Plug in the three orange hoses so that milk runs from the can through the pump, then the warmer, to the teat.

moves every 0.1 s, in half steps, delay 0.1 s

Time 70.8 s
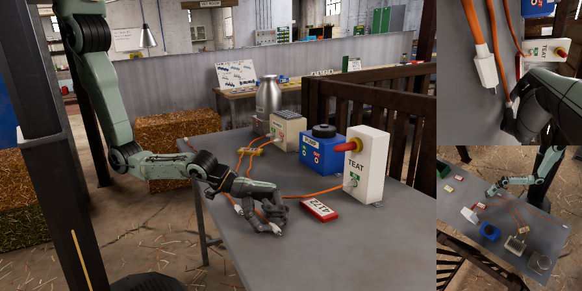C520 R529619407533565431592495538004t522539628i524571631m508553576r487551568e412587480

R507464512500492500500t503519490i504481488m500501499
R509448520500486500500t502515492i503485491m500500498r500501499
R512436529499476502500t501510495i502489494m500501497r500501498
R517434537499470502500t501508496i502491495m500501498
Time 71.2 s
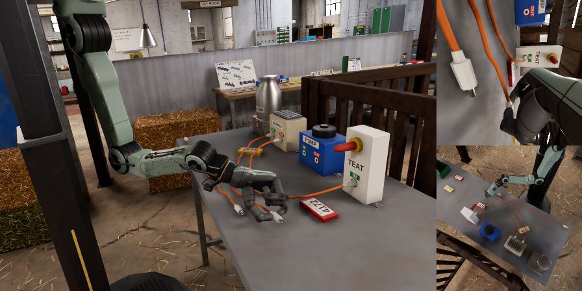C520 R531609412540564435587495549005t522539628i524571631m508555574r486552566e414587479

R520442546499466502500t501510496i502489495m500500501r499500500
R521454556499464502500t502511495i503488494r500500501
R524464563499462502500t502513494i503487493
R525472566500462500500t502514493i502486492r500500501
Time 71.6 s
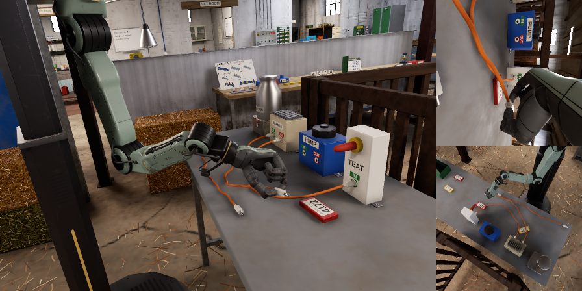C520 R536598424555564446571497570004t522539628i526570631m508555575r486552566e418586476

R525480568502464501500t502516493i501485491
R526486571502464501500
R525490573500462500500
R525492573499462502500
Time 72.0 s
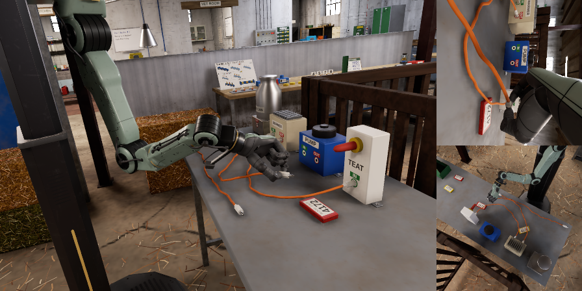C520 R542594440567564463550498587005t522539629i524570631m508555575r486552567e422585475

R525492573501462503500
R525492573502462501500
R525494573500462500500
R526496571500464500500
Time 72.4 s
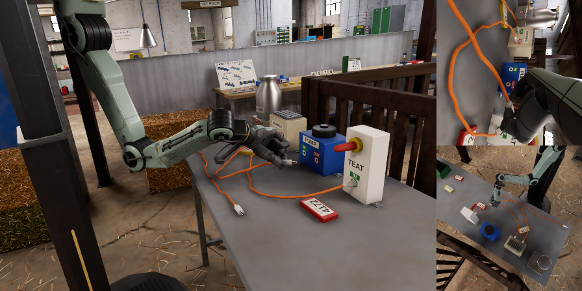C520 R548593457575564483523499597005t522539629i524570631m508555575r486552567e430583473

R529496570502464501500
R530496569500462500500
R535502565500462500500
R538508560500464500500
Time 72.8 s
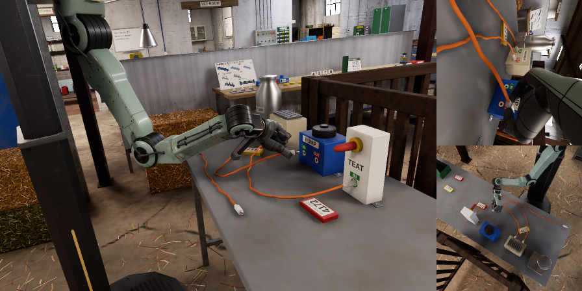C520 R555593473577564504495499600005t522539629i524570631m508555575r486552567e440578472

R544514550500466500500
R546520536500470500500
R535518520500480500500
R519512507499488502500
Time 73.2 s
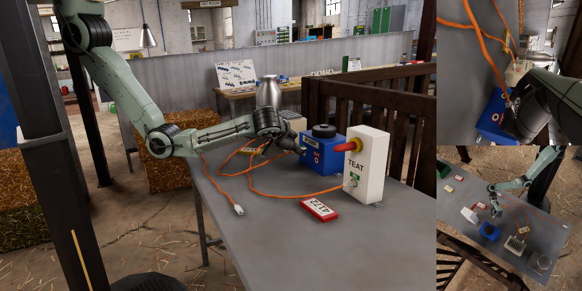C520 R564596482574564521474499596005t522539629i524570631m508555575r486552567e453571470

R508506503
Rt502512494i502488493
Rt502507497i502492496
Ri502493496
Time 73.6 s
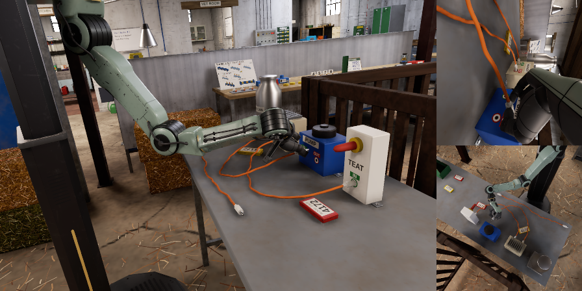C520 R565597483573565522471500596005t522539628i524570631m508555575r486552567e455570470

R500502500
R503512502t501507497i501493496
R510526504499500502500
R513542506
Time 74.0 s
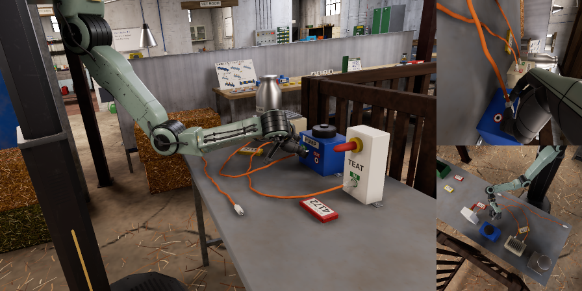C520 R566600483573565522471500596005t523539628i525570631m508555575r486552567e456569470

R517550506498500503500t501508497i501492496
R523540508
R526520507t501509496i502491495
R522508507t501511495i502489494
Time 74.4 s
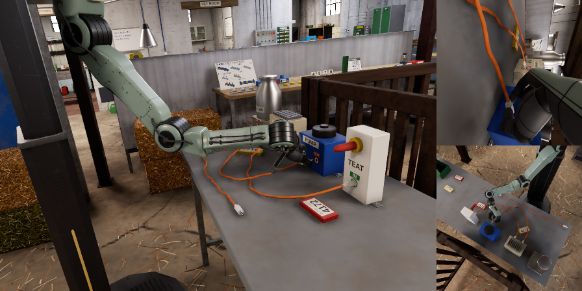C520 R571609485572566522471500596005t523539629i524570631m508555575r486552567e460566470

R517502506t501510496i502490495
R516500505t501508496i502492495
R511500505t501507497i502493496
R506498502i501493496
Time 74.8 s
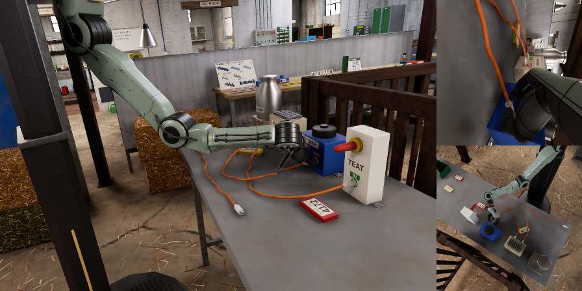C520 R574609486572566521471500596005t523539628i525570631m508555575r486552567e463564470

Rt500508497i500492496
Rt501509496i501491495
Rt501511495i502489494
Rt501515493i503486492m500499501r500499501
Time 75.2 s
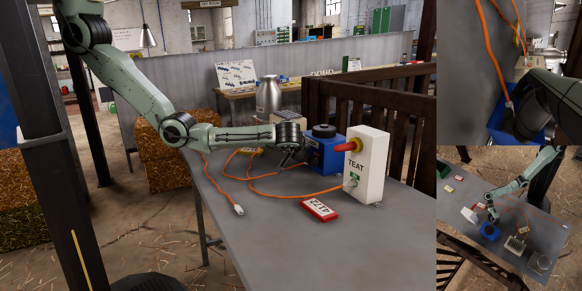C520 R574609486572566521471500596005t523539628i524570631m508555575r486552567e463564470

R506498502t502522488i504479487
R509498501t503525486i505476485
R513498501t503526486i505475484
R517498504502498501500
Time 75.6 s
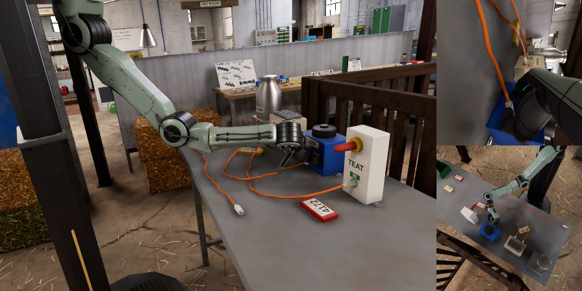C520 R575609486572566521471500596004t523539628i524570631m508554576r486551568e464563470

R519498503511498505500t503526485
R519498500522498507500
R517500499525500506500
R513500499522500507500
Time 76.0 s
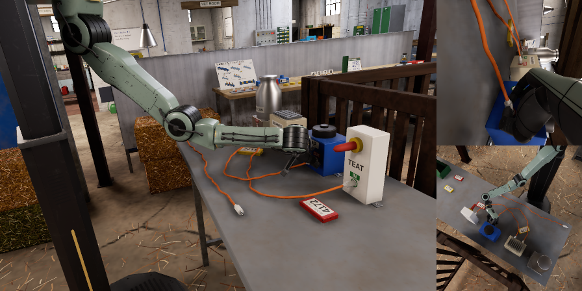C520 R577609487568566531470486594004t525539628i524570631m508554576r486551568e470556466

R511500502502500501500
R511500505478502493500
R511500505467502488500
R511500505464500489500
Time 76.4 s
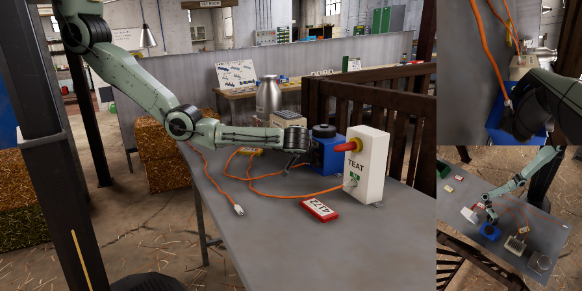C520 R577609487571566525470497595004t526539628i524570631m508554576r486551568e467560469

R511502505464500489500
R511502505464502489500
R511500505464502489500
R512500503466500490500t499526485
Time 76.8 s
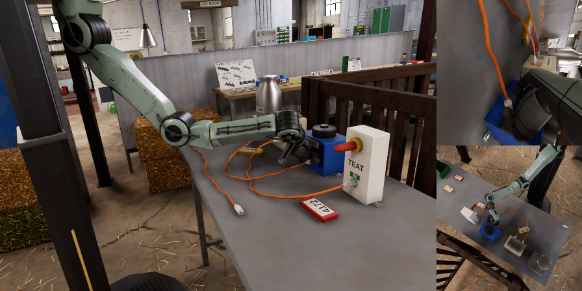C520 R577609487576565507471524593004t526539629i524570631m508554576r486551568e462566475

R513500501489500495500
R514500500515500502500
R514500500526500507500
R514498500528500508500
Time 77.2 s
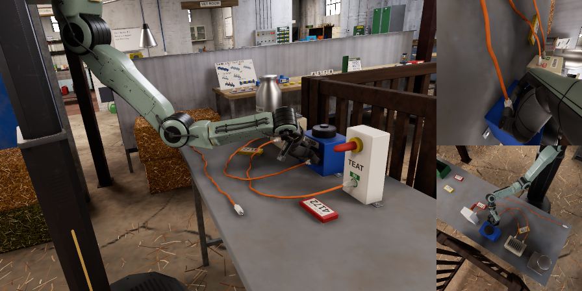C520 R577609486575565509470520593004t525539628i524570631m508554576r486551568e463565474

R514498500530500509500
R514498500529502507500
R512500500518502505500
hold
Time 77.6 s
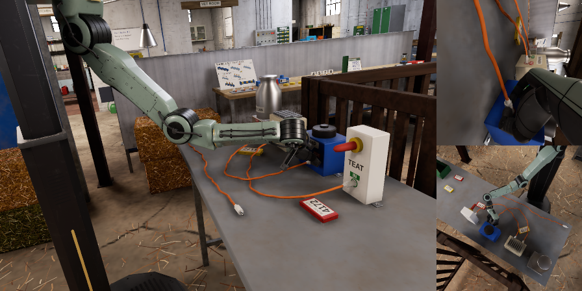C520 R577609487571567522470501596004t525539628i524570631m508554576r486551568e467561470

Rt499526485i506475482
R511500502
Rt499521489i505479487
R506500502t499508497i502491496
R503500502t500499500i500500501
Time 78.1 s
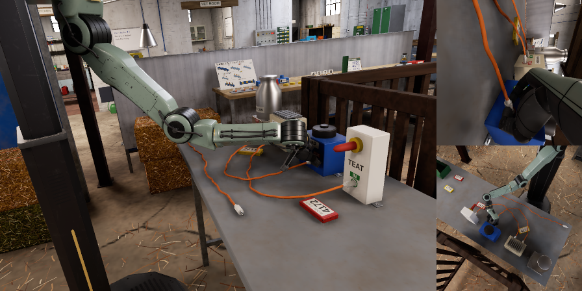C520 R577609487571567522470500596004t525539628i524570631m508554576r486551568e467561470

Ri500501500
R502500501t500499500
R492502497501500498500t500499500i500501500
R482504495t500497500i500503500
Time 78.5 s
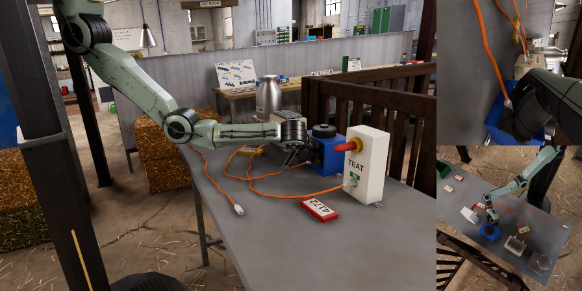C520 R577609487572566522471500596007t525537629i524572632m508554576r486551568e466561470

R474504493502502497500t500496500i499504500
R472502492t500496500
R480504494502502497500t499500500i499503499m500499504r500499504
Rt498502500i500501499m500499507r500499506
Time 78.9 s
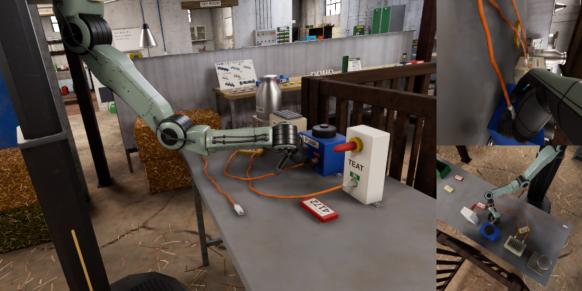C520 R572609485574564522472500596013t525533629i523576631m508553577r486551569e460567470

R500500500500500500500t498503500m500500507r500499506
Rm500500507r500499506
Rt499501500i500498500m499500507r501498506
R500500500500498500500t499504500i500495500
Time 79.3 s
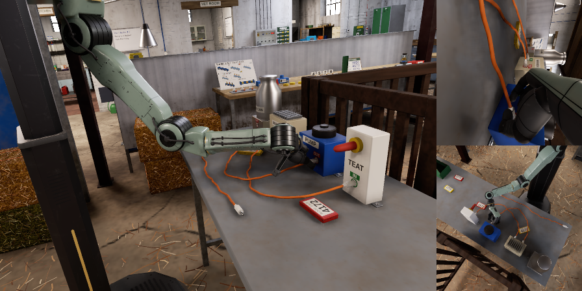C520 R572610485574564522472500596010t523536629i523576631m508552587r486549577e460567470

Ri501495500m500500503
R502500501500498500500t500504500i501495500r500500501
R502498501500496500500i501495500
R500498500500496500500i500495500
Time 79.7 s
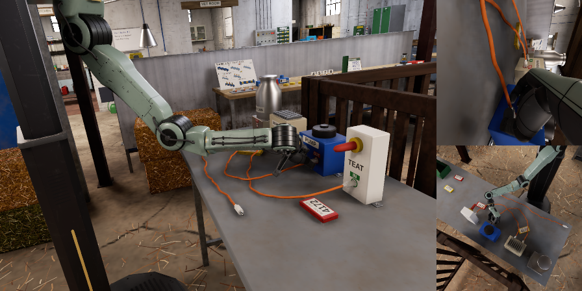C520 R572609485573564523470500595002t522540629i525570631m508552589r487548580e461566469

R500500500500496500500t500503500i500495500
R503500502500496500500t500504500i501495500
R510498504t500504500i500500499
R516498505500498500500t500502499i501497498
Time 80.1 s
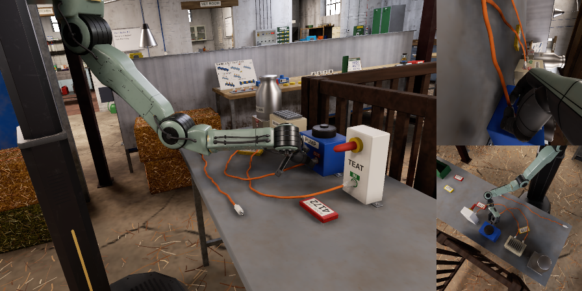C520 R572609485572564525468500595000t523542629i525567631m508552589r487548580e462564469

R523496508t500506497i501493496m500500497r500500497
R530496509t500508496i502489495m500499496r500500496
R530496509
R530496509m500500496r500500496
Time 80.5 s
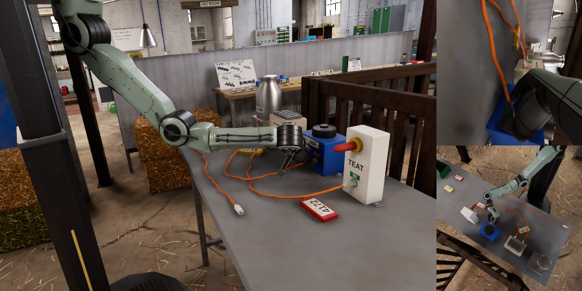C520 R573609486572565526467499594000t525542627i526567630m508552586r487548576e465562468

Rm500500496
Rt498509498m500500496r500500497
Rm500500496r500501497
hold
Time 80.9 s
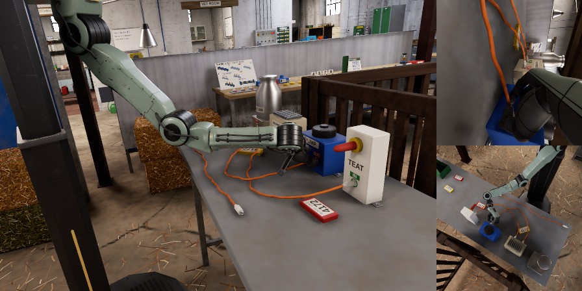C520 R573609486572565526467499594000t525542627i526567630m508552581r487549572e465562469

Rm500500496r500501497
Rr500501497
R523498508498502499500t498505499i500495498m500500501r499500500
R516498505498504499500t497497501i499505500m500500507r500499506
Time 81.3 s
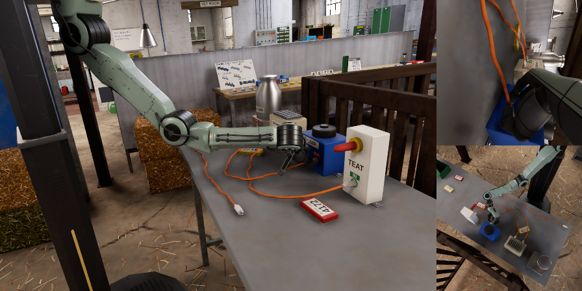C520 R573609486572565525467500595000t525542627i526567630m508552578r487550569e464563469

R508500503500506500500t497491502i498513501m500499509r500500508
R499500502500506500500t497489502i498514501m500500508r500499507
R493500500500504500500t496488504i497513502m500501506r500499505
R491500499500502500500t497492502i499504500
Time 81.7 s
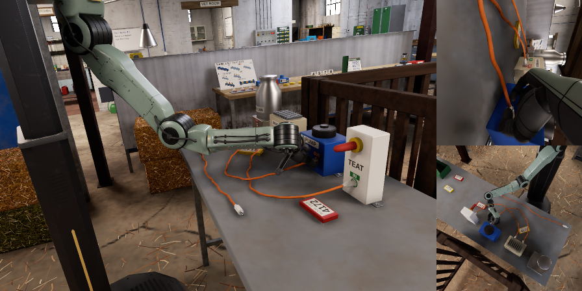C520 R573609486573564522471500596015t522532629i523581630m508552588r487548578e461565470

R492494495500502500500t500499500i499500500
R493484496i500498500
R492476497t501502499
R492472497
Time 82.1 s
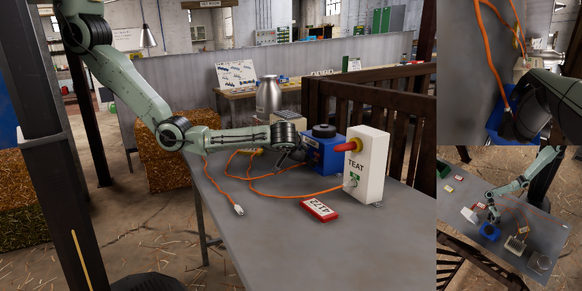C520 R571606485574564521472500596017t522531629i523581631m508552590r487548579e459567470

R494474498t500501500
R494478501
R494488501
hold
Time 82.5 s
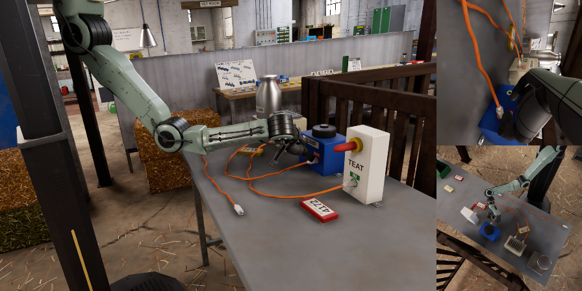C520 R570601485573564521472500596016t522532629i523580631m508552590r487548579e458568470

hold
hold
R492488495
R478476490500502500500
R460474481501512498500
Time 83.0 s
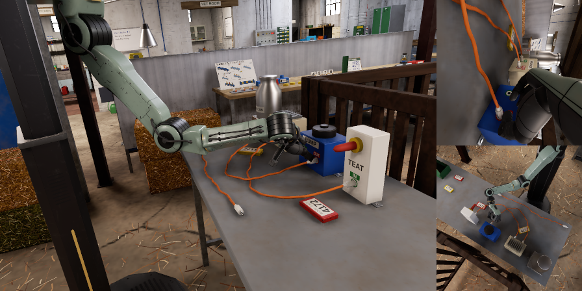C520 R568600484573564521472500596015t522532629i523580631m508552590r487548579e456569470

R443476473501520498500
R437482469502526501500
R437490469502532501500
R440496471503536499500
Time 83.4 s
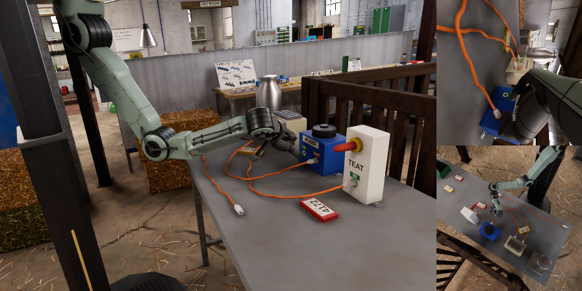C520 R556595477576564509489499599016t522532629i523580631m508552590r487548579e440579473

R440498471503538499500
R440498471501538498500
R442500472501538498500
R443500471500536500500
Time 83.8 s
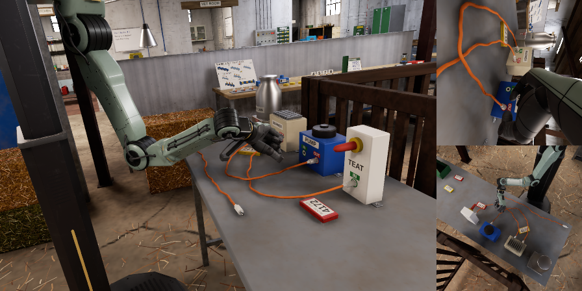C520 R543594470576564488517498598016t522532629i523580631m508552590r487548579e422586479

R443500471500536500500
R443500471501538498500
R442502468501538498500
R443504466500536500500
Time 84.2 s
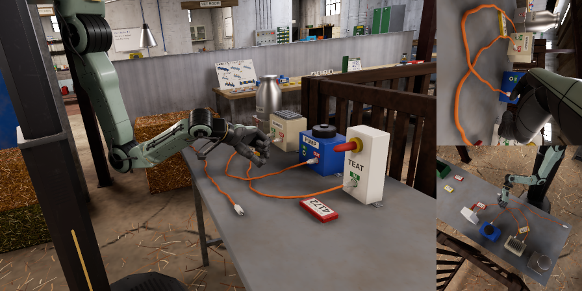C520 R530595462570564468544497590016t522532629i523580631m508552590r487548579e406589486

R446506466500536500500
R450510463500538500500
R451512462500538500500
R452516460500538500500
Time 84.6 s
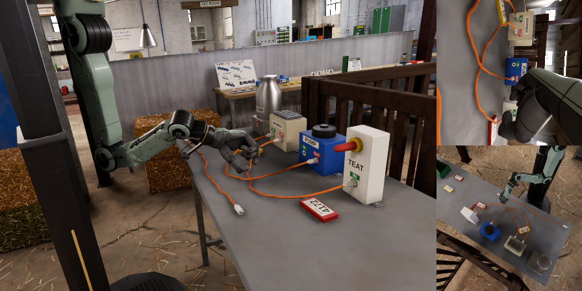C520 R517596453558564450568496573016t522532629i523580631m508552590r487548579e393588492

R456520458500538500500
R462524455501536498500
R465528454501534498500
R473526461498528499500
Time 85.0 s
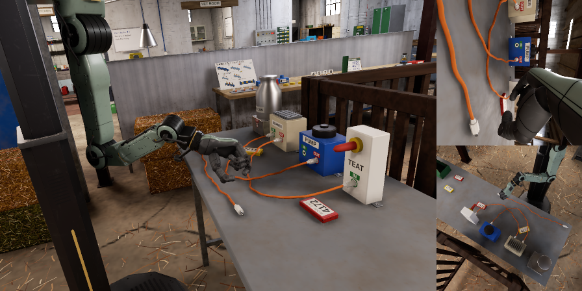C520 R507601443543565437585494552016t522532629i523580631m508552590r487548579e384587497

R483518475498520499500
R491508487500512500500
R498504496499504502500
hold
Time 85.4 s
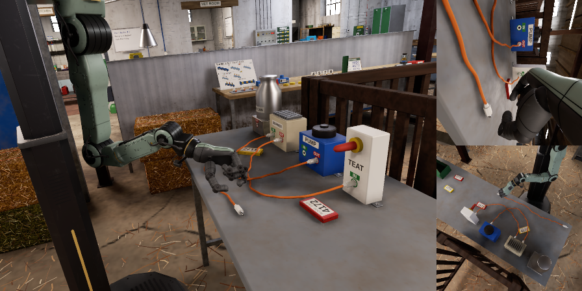C520 R503604438535564432591494540016t522532629i523580631m508552590r487548579e382587497

hold
R501502498
R504514490500504500500
R509530482500506500500
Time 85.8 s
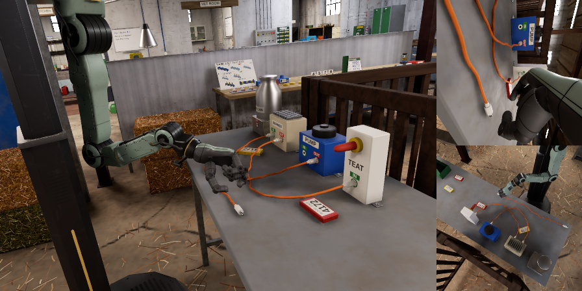C520 R504605437533564431592495539016t522532629i523580631m508552590r487548579e383587497

R512544477500508500500
R514552474500510500500
R509550482
R502542494500502500500
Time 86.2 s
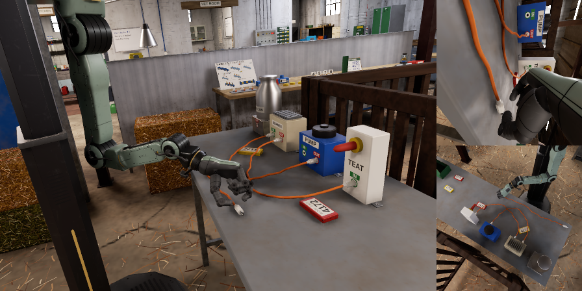C520 R506616432529564429594495534016t522532629i523580631m508552590r487548579e385588496

R499528502
R499516502
hold
hold
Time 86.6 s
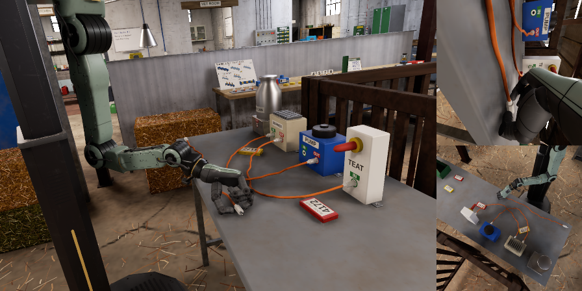C520 R506620432529564429594495534015t521532628i523580631m508552590r487548579e385587496

hold
Rt501502501i500496500
Rt502504501i501495500
Ri501495500
Rt502503500i501495500
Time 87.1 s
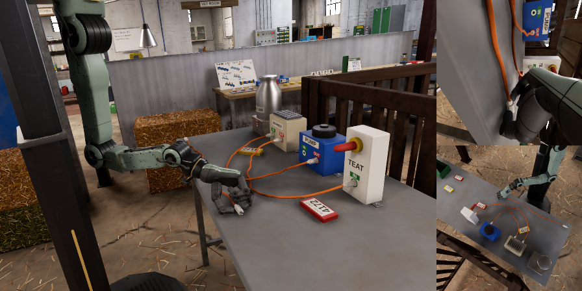C520 R506619432529564429594495534010t521535628i524576631m508552590r487548579e385587496

Rt501502500i500495500
Rt501502500i500495500
Rt501503500i501495500
Rt501503500i501495500
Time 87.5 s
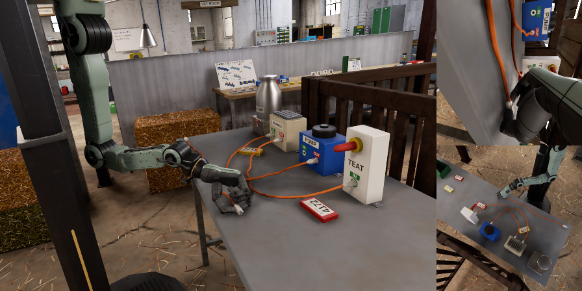C520 R506619432529564429594494534006t521537628i524572631m508552590r487548579e385588496

Rt501503499i501495498m500500499
Rt502513494i502487492m500500497r500501497
Rt503521488i504479486m500499496r500500496
Rt504524487i505477485m500500496
